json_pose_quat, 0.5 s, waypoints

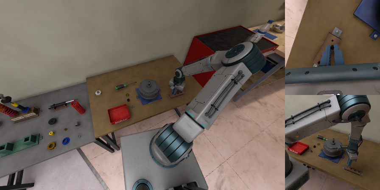R 464 -231 56, 0 1 -100, 71 70 1, 8. Base. Head -12 55. Camera -7 134 796, 55 -12 -82, -22 -98 0
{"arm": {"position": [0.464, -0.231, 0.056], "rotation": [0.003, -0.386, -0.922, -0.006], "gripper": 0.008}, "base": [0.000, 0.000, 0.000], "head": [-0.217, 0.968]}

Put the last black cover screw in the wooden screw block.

{"arm": {"position": [0.463, -0.232, 0.045], "rotation": [0.002, -0.386, -0.922, -0.005], "gripper": 0.000}, "head": [-0.216, 0.968]}
